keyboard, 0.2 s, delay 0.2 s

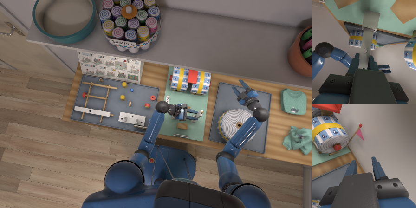R 482 1083 358, -28 43 86, 49 -70 51, 46. L 239 1160 189, 91 39 -15, 16 0 99, 29. Base. Camera 1312, 0 98 22, 100 0 0

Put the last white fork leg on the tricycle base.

L> a1 z17
